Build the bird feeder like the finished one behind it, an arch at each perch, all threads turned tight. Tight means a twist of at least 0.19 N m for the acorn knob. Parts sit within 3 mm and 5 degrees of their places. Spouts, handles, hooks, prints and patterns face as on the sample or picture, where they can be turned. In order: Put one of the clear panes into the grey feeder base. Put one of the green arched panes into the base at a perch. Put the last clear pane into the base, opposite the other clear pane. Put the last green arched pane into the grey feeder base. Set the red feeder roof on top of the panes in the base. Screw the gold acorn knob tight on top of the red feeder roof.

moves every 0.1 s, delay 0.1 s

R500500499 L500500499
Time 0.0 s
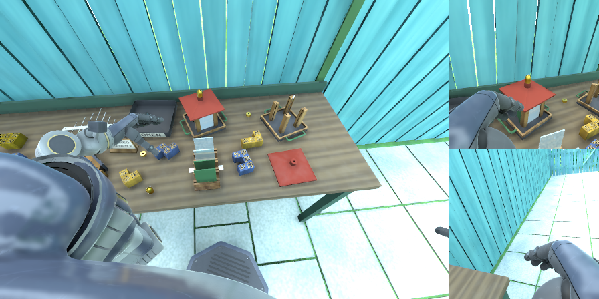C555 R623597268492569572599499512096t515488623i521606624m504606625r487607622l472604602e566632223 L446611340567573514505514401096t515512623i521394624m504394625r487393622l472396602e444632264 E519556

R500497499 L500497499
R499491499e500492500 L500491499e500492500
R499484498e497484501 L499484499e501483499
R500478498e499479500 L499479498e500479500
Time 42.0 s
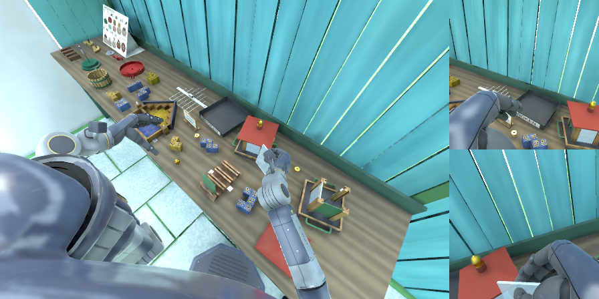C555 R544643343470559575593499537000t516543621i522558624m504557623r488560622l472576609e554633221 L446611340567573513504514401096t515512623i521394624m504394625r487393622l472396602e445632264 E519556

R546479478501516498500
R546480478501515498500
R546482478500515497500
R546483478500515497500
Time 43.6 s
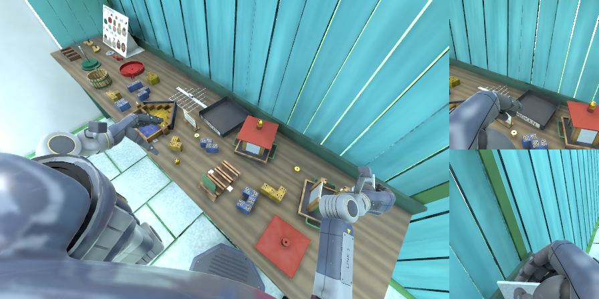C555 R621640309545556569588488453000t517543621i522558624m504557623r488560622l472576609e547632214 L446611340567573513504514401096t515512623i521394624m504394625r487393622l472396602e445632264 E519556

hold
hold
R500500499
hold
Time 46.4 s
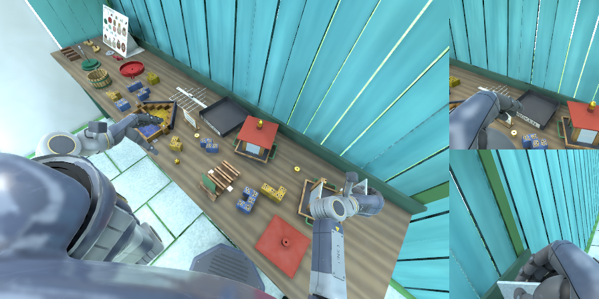C555 R621649309547556568587485452000t517543621i522558624m504557623r488560622l472576609e548632214 L446611340567573514504514401096t515512623i521394624m504394625r487393622l472396602e445632264 E519556

hold
R500512499
R500526499
R500534498
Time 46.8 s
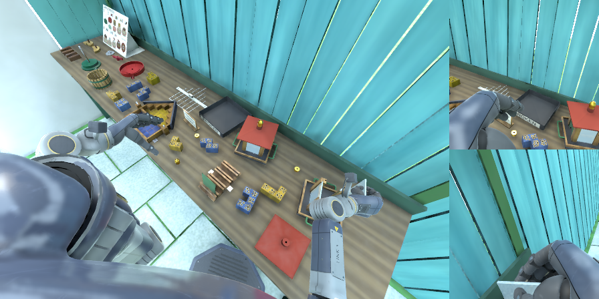C555 R621651309547556568587485452000t517543621i522558624m504557623r488560622l472576609e548632214 L446611340567573514504514401096t515512623i521394624m504394625r487393622l472396602e445632264 E519556

R500538498
R500537499
R500534499
R500527499
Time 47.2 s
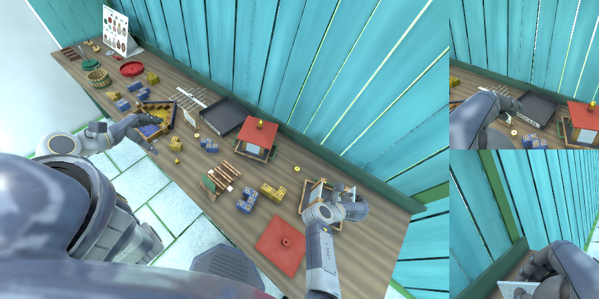C555 R621667309547556568587485452000t517543621i522558624m504557623r488560622l472576609e548632215 L446611340567573514504514401096t515512623i521394624m504394625r487393622l472396602e445632264 E519556

R500520499
R500512499
R500507499
hold
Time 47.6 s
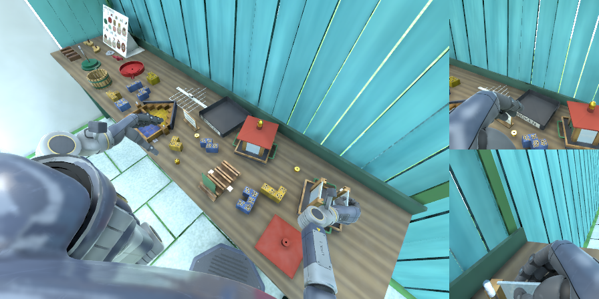C555 R621677309547556568587485452000t517543621i522558624m504557623r488560622l472576609e549632217 L446611340567573514504514401096t515512623i521394624m504394625r487393622l472396602e445632264 E519556

hold
hold
Rt499495500i500502500m500503500r500502500
Ri499502500m501503500
Ri499503500
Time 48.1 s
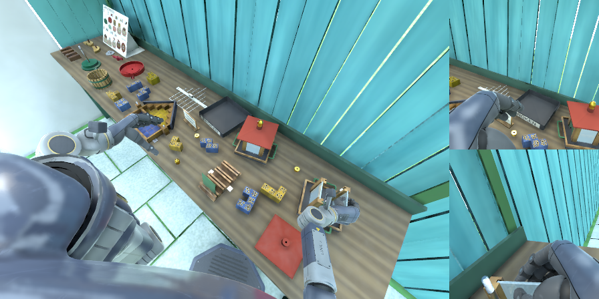C555 R621678309547556568587485452002t516542621i522559624m504558623r488561622l472576609e549632217 L446611340567573514504514401096t515512623i521394624m504394625r487393622l472396602e445632264 E519556

Rt499496501m500503500
Rt499496501i500503500m500503500
Rt498495502i500502501m499503502
Rt498494502i500500501m500500501
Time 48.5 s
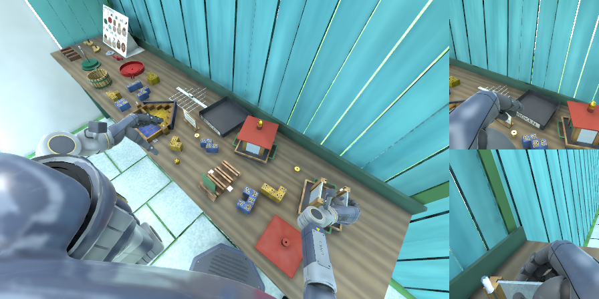C555 R621678309547556568587485452011t515536622i521562624m504562623r488562622l472576609e549632217 L446611340567573513504514401096t515512623i521394624m504394625r487393622l472396602e445632264 E519556

Rt499495502
Rt499496501i500499500m500499501
hold
hold
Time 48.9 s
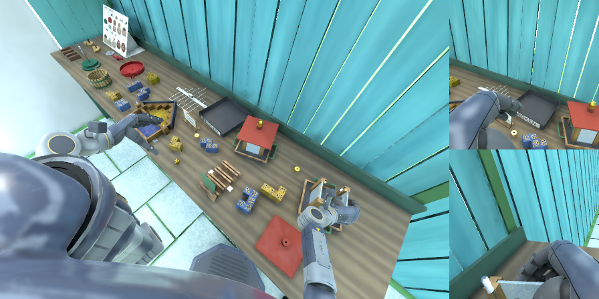C555 R621678309547556568587485452016t514530624i521562625m504562625r488562622l472576609e549632217 L446611340567573514504514401096t515512623i521394624m504394625r487393622l472396602e445632264 E519556

Rt500499500
hold
R500495499t502501500i500502500m500502500r500502500l500491500
R500487499
R500475498500498500500m500501500l501492500
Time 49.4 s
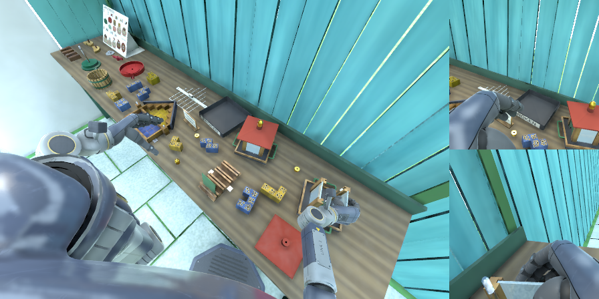C555 R621677309547556568587485452018t514529624i521562625m504562625r488563622l472574609e549632217 L446611340567573513504514401096t515512623i521394624m504394625r487393622l472396602e445632264 E519556

R499463499500495501500
R498459499499490502500
R496462501499485502500l500499500
R493466503500482502500
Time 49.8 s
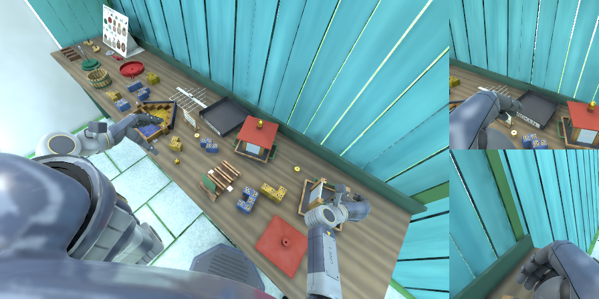C555 R620663309541557571590486460018t515530624i521564625m504563625r488564622l473566609e546631212 L446611340567573513504514401096t515512623i521394624m504394625r487393622l472396602e445632264 E519556

R489469505500481503500
R485471506499481503500
R480474508499481502500
R477478510500481502500
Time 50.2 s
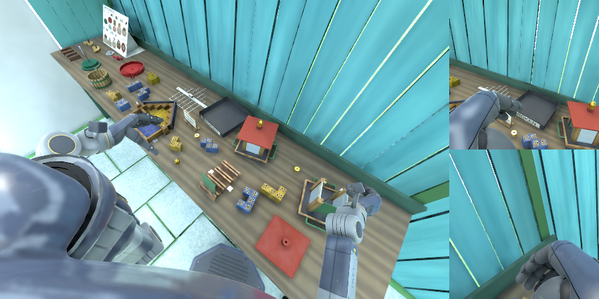C555 R615649312517559579599490486018t515531624i521564625m504563625r488564622l473566609e543630206 L446611340567573513504514401096t515512623i521394624m504394625r487393622l472396602e445632264 E519556

R475482511500481503500
R473486511499481503500
R471489512499480503500
R470490512500480503500
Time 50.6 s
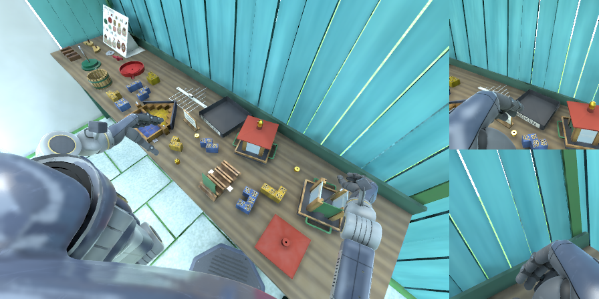C555 R603641317491560580599494515018t515531624i521564625m504563625r488564622l473566609e546629204 L446611340567573513504514401096t515512623i521394624m504394625r487393622l472396602e445632264 E519556

R470493512499481503500
R469495511499481503500
R468496511500481503500
R468498511500481503500
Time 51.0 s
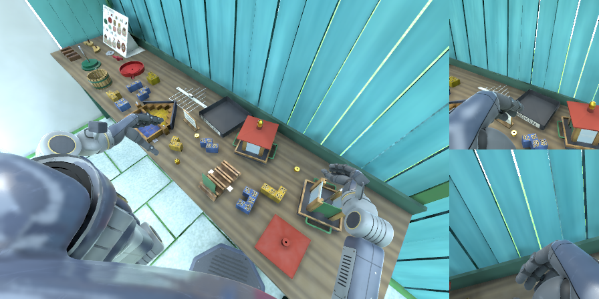C555 R589637323466560572590499543018t515531624i521564625m504563625r488564622l473566609e549630207 L446611340567573513504514401096t515512623i521394624m504394625r487393622l472396602e445632264 E519556

R469499510499481504500
R466501510499483503500
R461502510500487502500
R455505510500491502500
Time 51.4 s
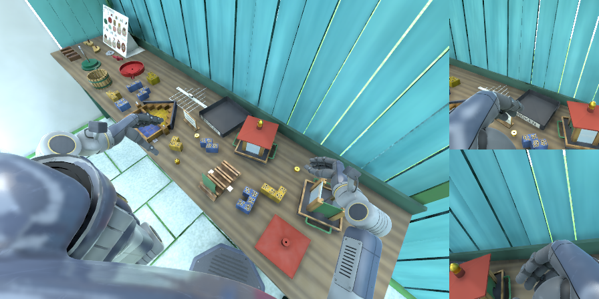C555 R573637328445558559575503567018t515531624i521564625m504563625r488564622l473566609e550631212 L446611340567573513505514401096t515512623i521394624m504394625r487393622l472396602e445632264 E519556

R450506509
R447508507
R446509506
R447511505
